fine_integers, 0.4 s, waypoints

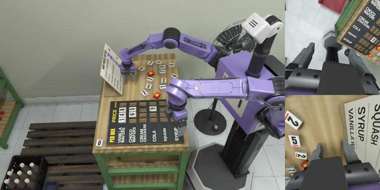R 517 -547 86, 0 0 -100, 92 -38 0, 54. L 500 100 404, 0 0 -100, 0 -100 0, 94. Base. Camera 801 624 1262, -20 -63 -75, -93 35 -5
51667,-54667,8571,26118,17417,69,5376,50002,9971,40375,31405,-8,6,9400,0,0,0

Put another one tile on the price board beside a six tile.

45718,-65140,6844,26338,17096,10,5376,50016,10007,40367,31411,-8,9,9400,1,0,2
